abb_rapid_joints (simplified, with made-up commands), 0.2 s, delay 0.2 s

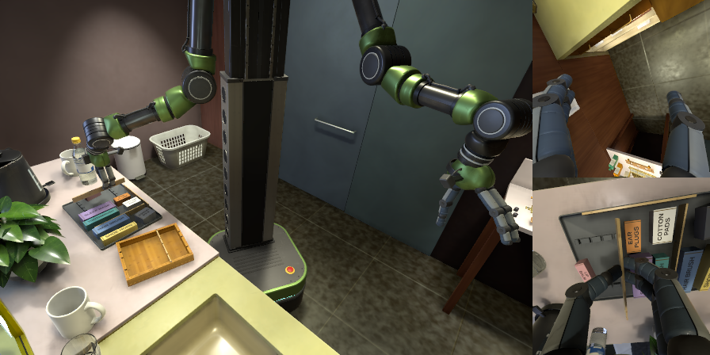R joints 94 -2 73 -41 -56 -103, -4 -591 89, 1 1 -100, 89 45 1, 0, tips 0 -6 144, 12 8 146, -12 8 146. L joints 0 37 56 0 -104 0, 727 220 305, 48 0 -88, -88 0 -48, 126, tips 0 75 145, 12 -74 147, -12 -74 147. Torso joints 821. Base. Camera 1002 -383 711, -78 32 -54, 35 94 6
T_ROB_R: MoveAbsJ [94.2,-1.7,73.4,-40.5,-56.3,-102.6], v10, fine, tool0;
T_ROB_R: g_MoveTo 0.0;
T_ROB_R: Set_thumb [0.0,-5.6,143.9];
T_ROB_R: Set_index [11.5,8.3,146.4];
T_ROB_R: Set_middle [-11.5,8.2,146.5];
T_ROB_L: MoveAbsJ [0.0,37.1,55.7,0.0,-104.2,0.0], v10, fine, tool0;
T_ROB_L: g_MoveTo 126.1;
T_ROB_L: Set_thumb [0.0,75.2,145.4];
T_ROB_L: Set_index [11.5,-74.1,146.5];
T_ROB_L: Set_middle [-11.5,-74.1,146.5];
Set_torso [820.9];
Set_base [0.0,0.0,0.0];

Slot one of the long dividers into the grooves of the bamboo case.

T_ROB_R: MoveAbsJ [78.6,-8.4,81.4,-38.3,-69.9,-88.0], v400, fine, tool0;
T_ROB_R: Set_thumb [0.0,15.8,131.3];
T_ROB_R: Set_index [11.5,-12.7,135.4];
T_ROB_R: Set_middle [-11.5,-12.8,135.5];
T_ROB_L: MoveAbsJ [0.0,37.1,55.8,0.0,-104.2,0.0], v10, fine, tool0;
Set_base [-0.2,-0.1,0.0];
